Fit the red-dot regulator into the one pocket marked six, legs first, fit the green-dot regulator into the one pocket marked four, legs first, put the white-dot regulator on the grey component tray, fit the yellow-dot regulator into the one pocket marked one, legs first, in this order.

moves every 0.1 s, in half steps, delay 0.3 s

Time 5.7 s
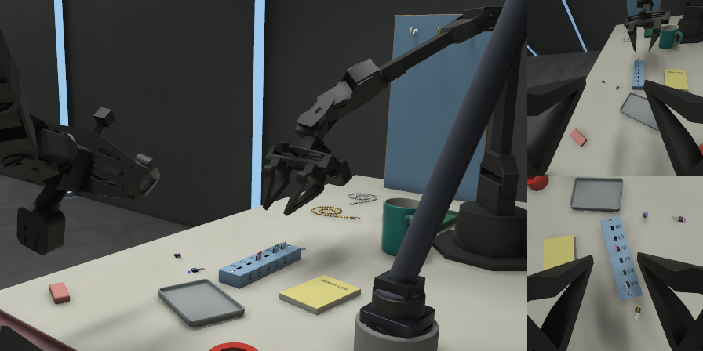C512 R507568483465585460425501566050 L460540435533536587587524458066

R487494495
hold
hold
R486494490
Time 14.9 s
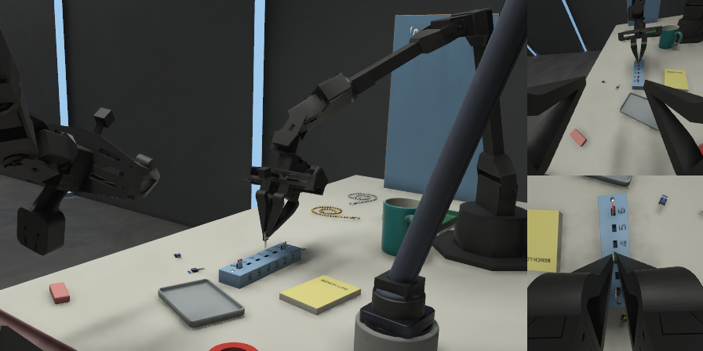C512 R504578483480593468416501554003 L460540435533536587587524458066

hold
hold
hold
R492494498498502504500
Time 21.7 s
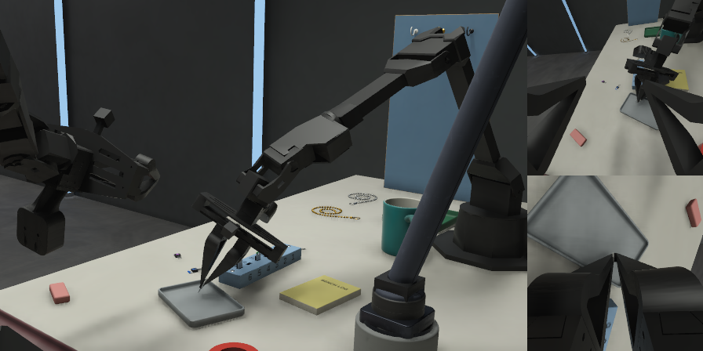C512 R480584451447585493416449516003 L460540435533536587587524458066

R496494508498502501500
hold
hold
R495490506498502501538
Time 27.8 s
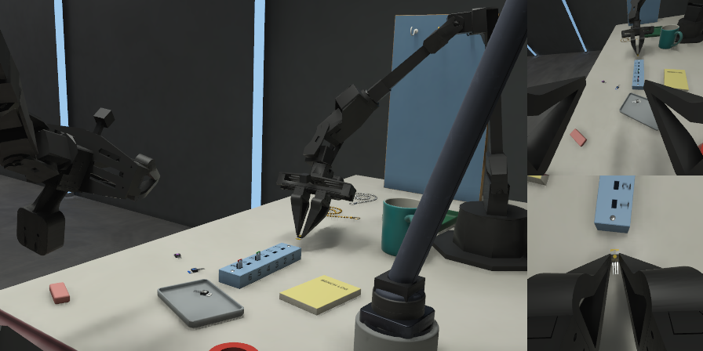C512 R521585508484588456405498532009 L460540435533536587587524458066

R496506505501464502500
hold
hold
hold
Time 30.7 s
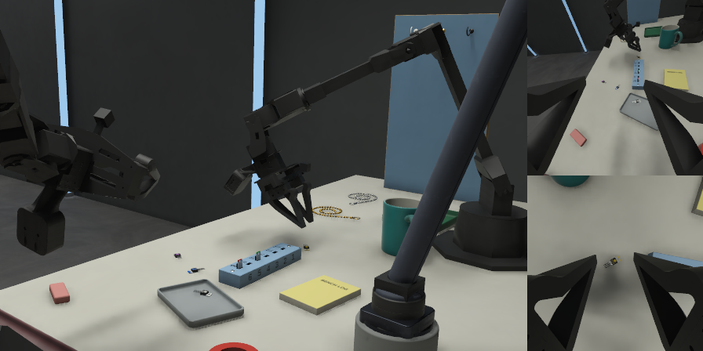C512 R522578512551586492476506403042 L460540435533536587587524458066

R488472493504372499500
R490474492504370499500
R490478492504370499500
R490484492504372499500
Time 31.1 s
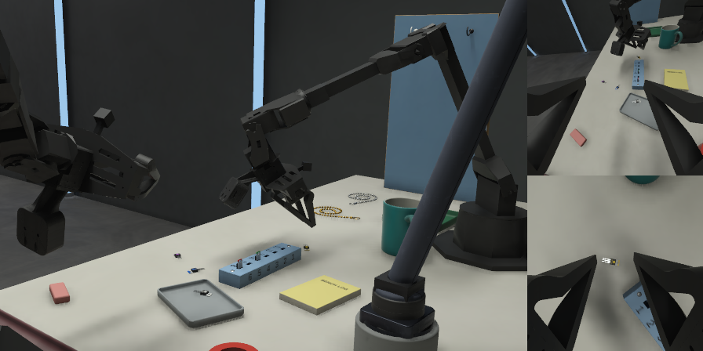C512 R521576511547583529546506411042 L460540435533536587587524458066

R490490492504378499500
R491494494503390501500
R491500494501408502500
R493512497501436502500
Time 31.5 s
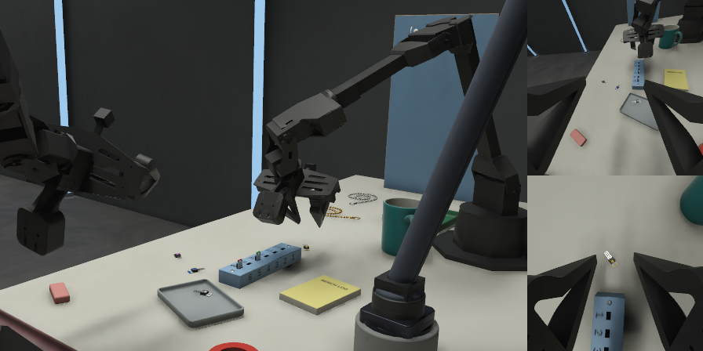C512 R520576510519581555593503463042 L460540435533536587587524458066

R496522498502462499500
R497518499
R496508498
hold
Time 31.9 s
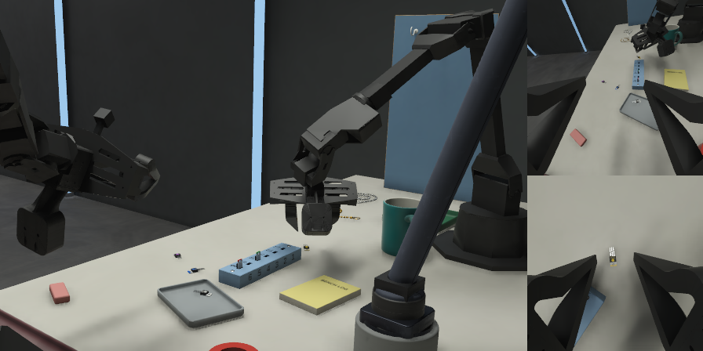C512 R520579509494581559600501509042 L460540435533536587587524458066

hold
R492500498499500503479
R486504500499500506500
R488516501
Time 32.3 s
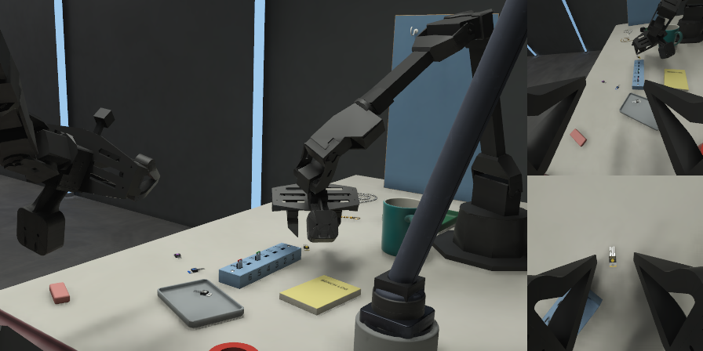C512 R520581509492581559599500513042 L460540435533536587587524458066

R492522503498502504500
R497522502
R501516504
hold
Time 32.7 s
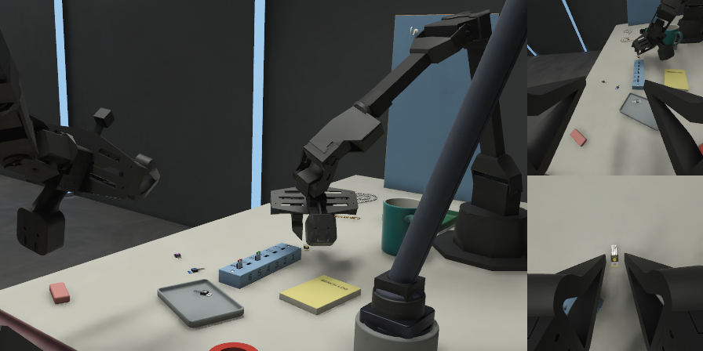C512 R519583509491581558599501514021 L460540435533536587587524458066

R498500504501500502500
hold
hold
R491498494499498503495
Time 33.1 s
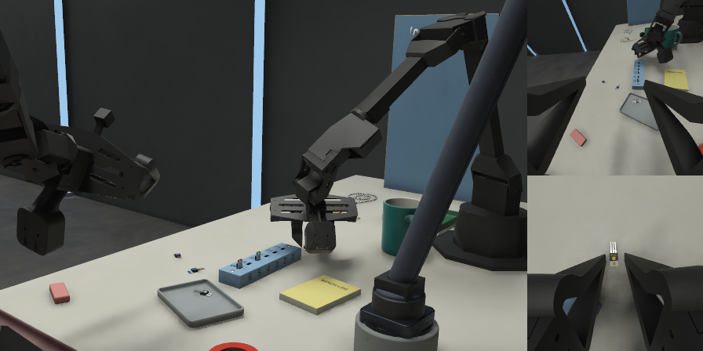C512 R519586509492581558599501513021 L460540435533536587587524458066

R487500487498498504500
R485498486
hold
hold
hold
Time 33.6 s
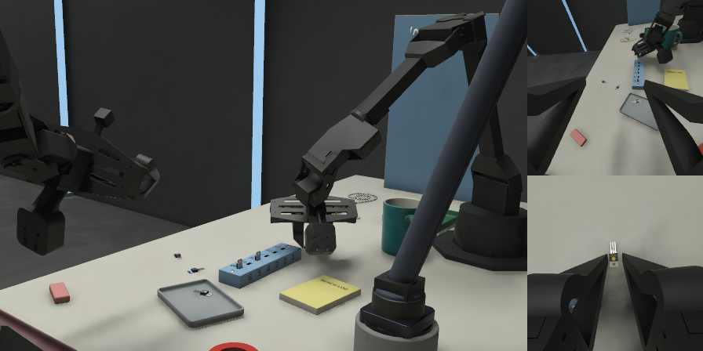C512 R519587509492581558599500514016 L460540435533536587587524458066

R487494487
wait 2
R489492491498498504492
R491492494
hold
R492492496499500503497
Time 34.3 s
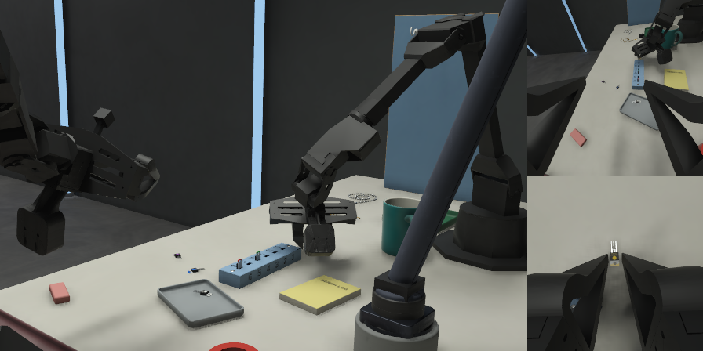C512 R519587509492581558599500514015 L460540435533536587587524458066

hold
R492492496499500503497
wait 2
R488458496492498503500
R488426496483494500500
R484398491462482487500
R482392488443474476500
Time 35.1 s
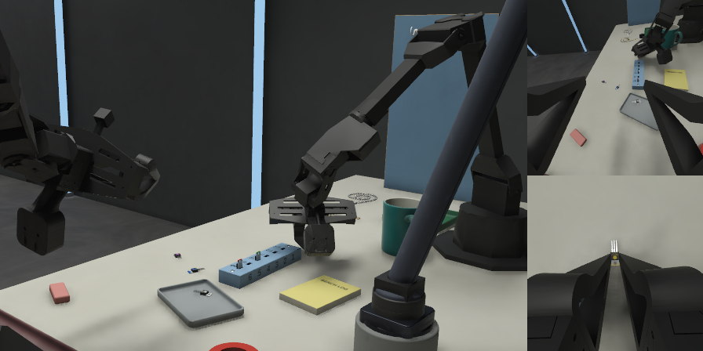C512 R519587509492581558599500514009 L460540435533536587587524458066

R483414482428466462500
R484438477419464456500
R484452472416462456500
R480462468413462455500
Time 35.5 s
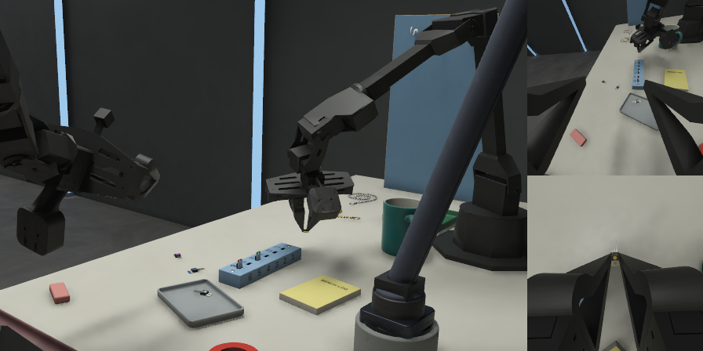C512 R518577507498591541596490527009 L460540435533536587587524458066

R476472465413462455500
R475478464413462455500
R474486465413460455500
R475492466417460457500
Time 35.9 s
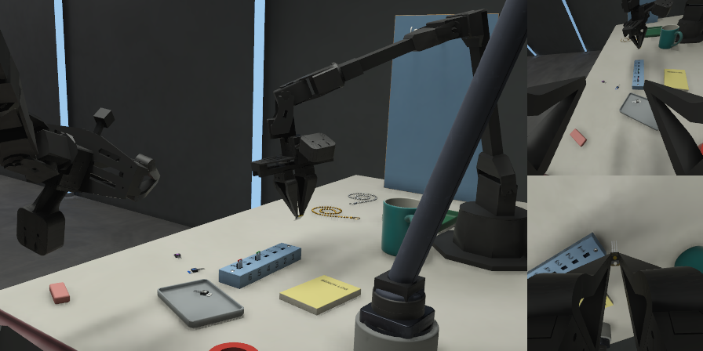C512 R517571504521598500582483555009 L460540435533536587587524458066

R475500471426464463500
R477504474438470470500
R480514477458480481500
R485518481476488490500
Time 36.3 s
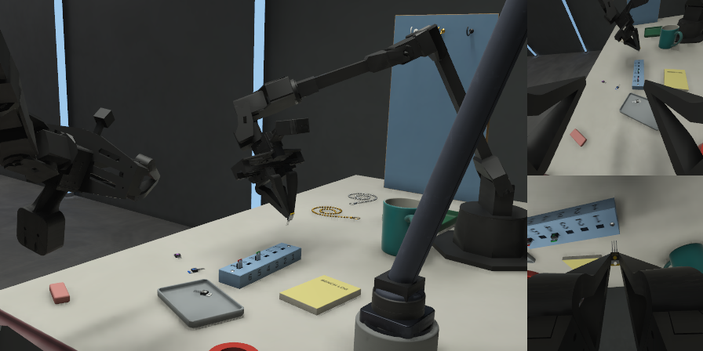C512 R514571498549581467563493577009 L460540435533536587587524458066

R487512487
hold
R493492493
hold
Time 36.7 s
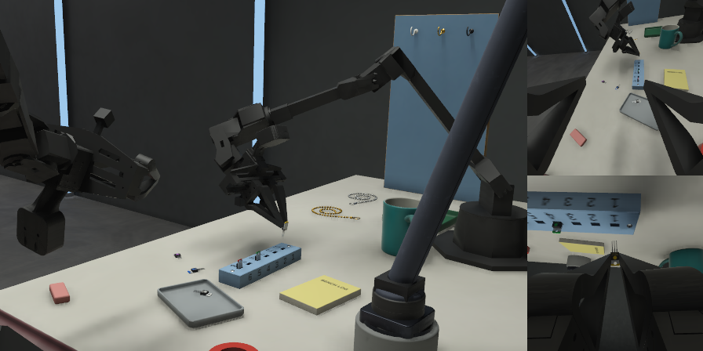C512 R512575495563565457555503584009 L460540435533536587587524458066

hold
R494496495502498503500
R495502493507496503500
R495504493
R494502492507498503500
hold
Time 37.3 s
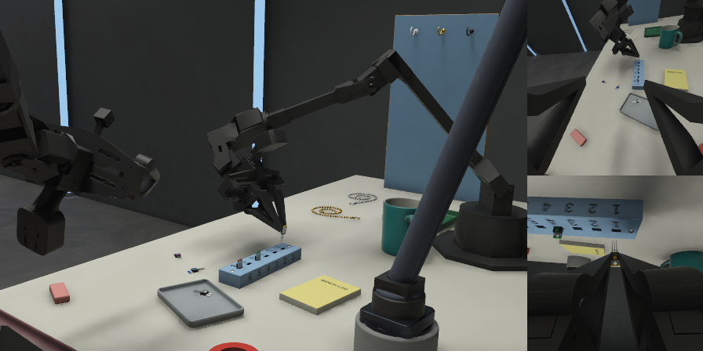C512 R512577495563564456554503584009 L460540435533536587587524458066

hold
hold
hold
R496494501
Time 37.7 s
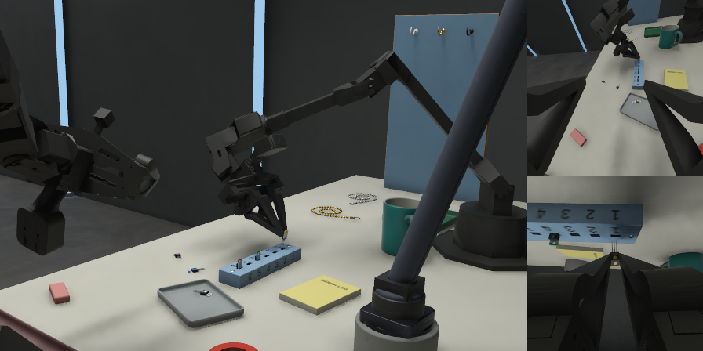C512 R512579495565565459553500585009 L460540435533536587587524458066

R497498507499500503500
R497502507
R496508505
R492512498498500504500
R487512495499498506500
R485510493
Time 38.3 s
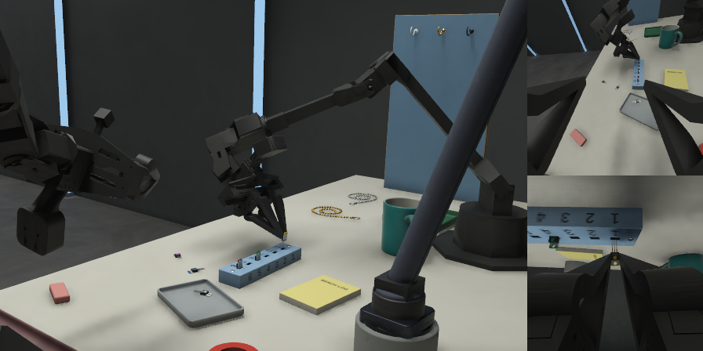C512 R512579495564565460553500585009 L460540435533536587587524458066

R487504495499498506500
R489496495496500501500
R492492498492502496500
R493492500491502494500
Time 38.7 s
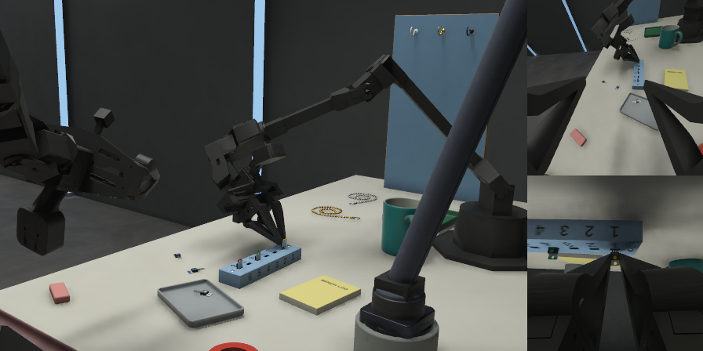C512 R512583495565565460553500585009 L460540435533536587587524458066

R494494502492502496500
R496494501501500497500
R497494499507500495500
R496496498513500494500
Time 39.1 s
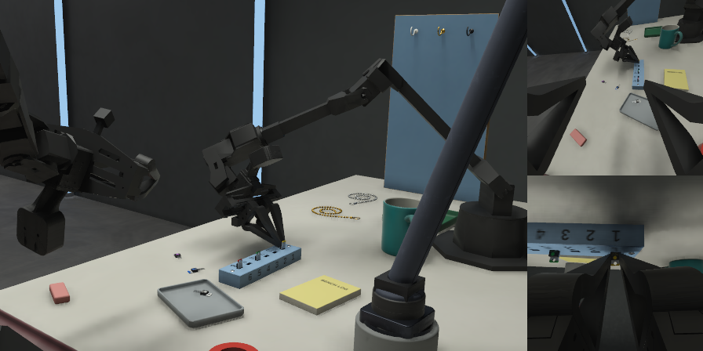C512 R512583495567562458553500585009 L460540435533536587587524458066

R495496496515500494500
R494496495512498497500
hold
hold
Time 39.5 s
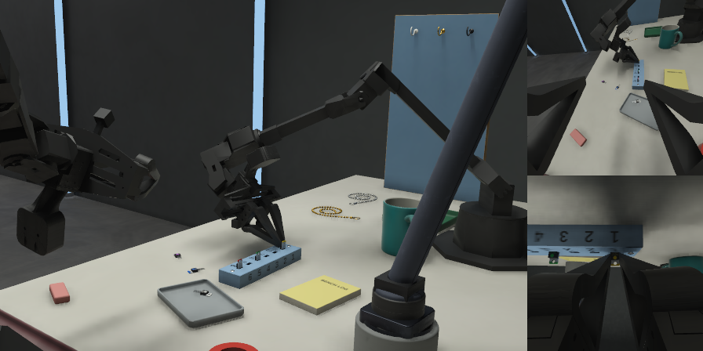C512 R512583495569559458554497584009 L460540435533536587587524458066

R495492496501498504540
R493488497501500504540
R494486499499500506540
R493478505500500507540
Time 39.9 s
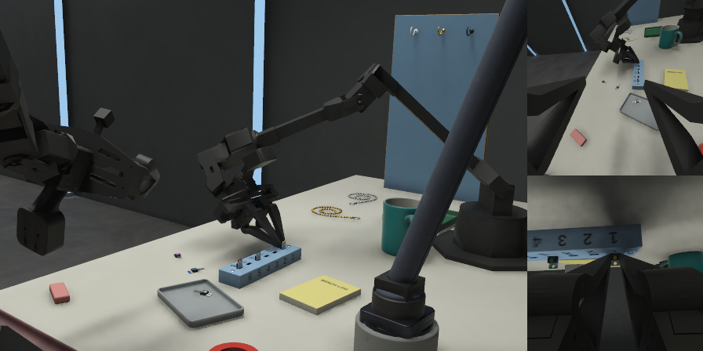C512 R512584495570559461554492584009 L460540435533536587587524458066

R486460507506500515534
R477434516515498529500
R461404524524498546500
R448380531532500558500
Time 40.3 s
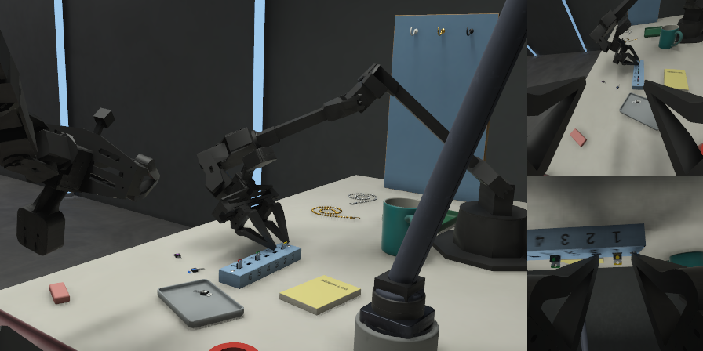C512 R511584494570560460554493584041 L460540435533536587587524458066

R443380534533500555500
R445388533527500547500
R454406532519500535500
R463426528511502524500
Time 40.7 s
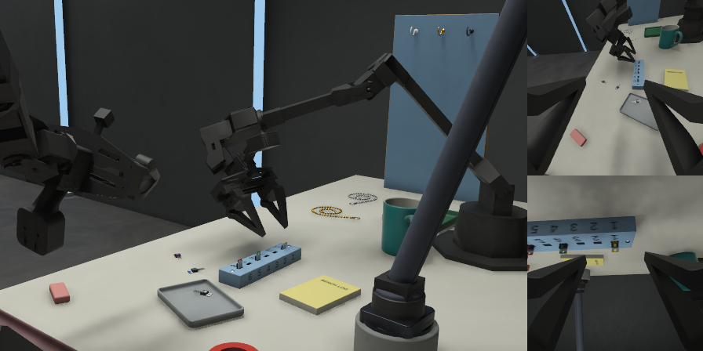C512 R507576498560573468554492583066 L460540435533536587587524458066

R477442520
hold
hold
R492470506501502509500
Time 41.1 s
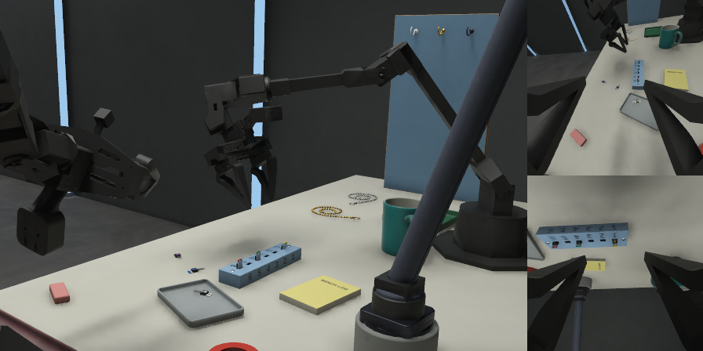C512 R501565503546586478555491583066 L460540435533536587587524458066

hold
R498474501501508509479
R510478493501518509500
R520484484500538510500
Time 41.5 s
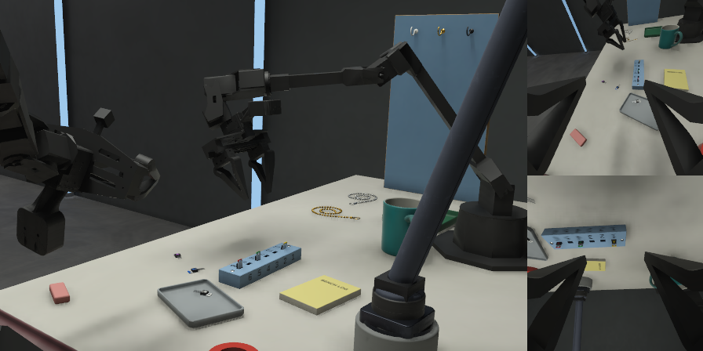C512 R500563504545587479556491582066 L460540435533536587587524458066

R529486478500562514500
R529488475501580516500
R526492477502590518500
R522494475502594518500
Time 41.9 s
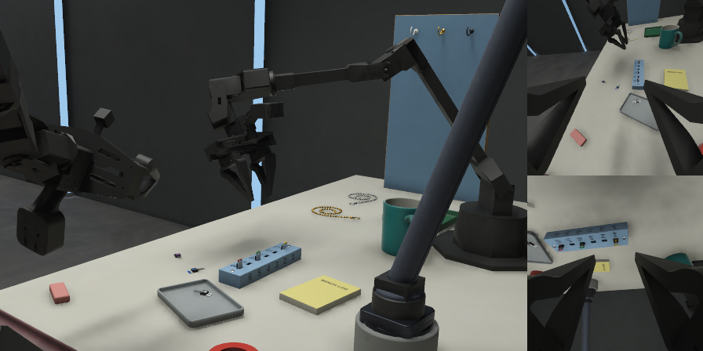C512 R502565502542587475565491575045 L460540435533536587587524458066

R517498476502596518500
R515500475501598519500
R512502475501596519500
R510504476501594519500
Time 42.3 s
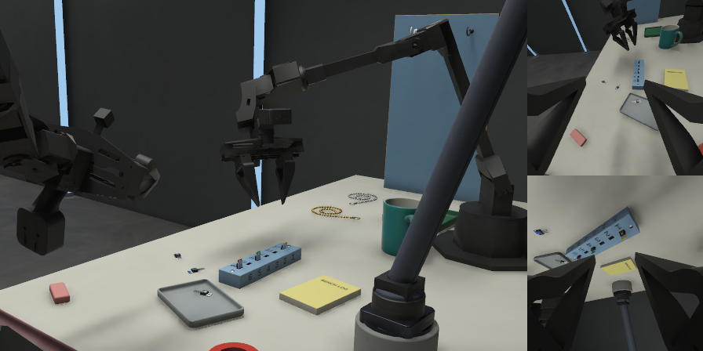C512 R507567498521590462593493536045 L460540435533536587587524458066

R507508476501592516500
R505514475501580516500
R503524476500566514500
R502532482501544512500
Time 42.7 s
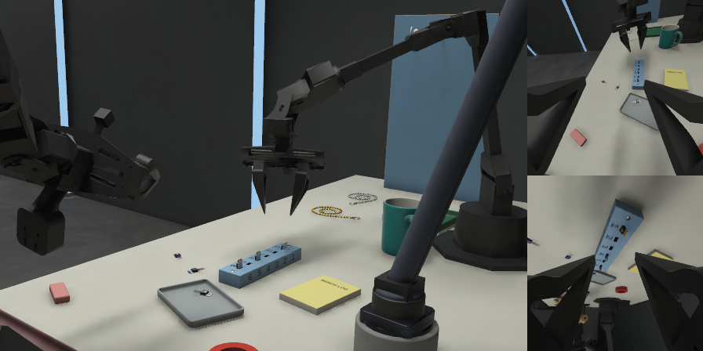C512 R509571495494591460598499482045 L460540435533536587587524458066

R501538487500524507500
R499532491499510503500
hold
hold
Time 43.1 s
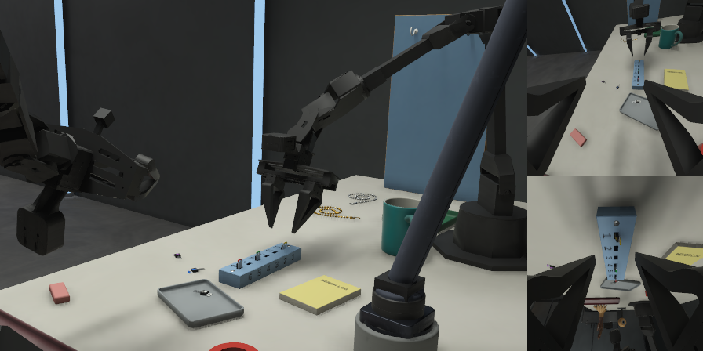C512 R511578492477591466586503450045 L460540435533536587587524458066

R497500495499498503500
hold
hold
R500502500499500503460
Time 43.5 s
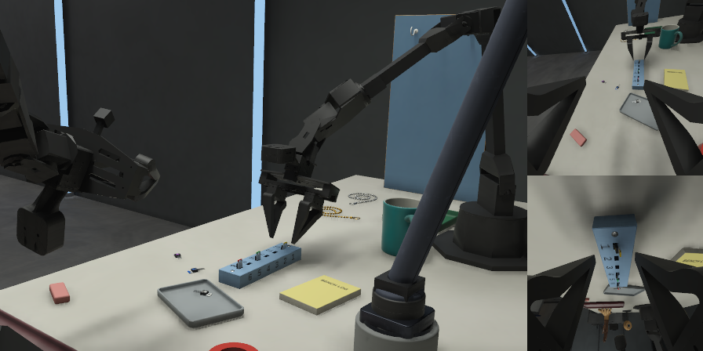C512 R511582492476591467585503447045 L460540435533536587587524458066

R501508504498500501460
R501510504498502501460
R499506506
hold
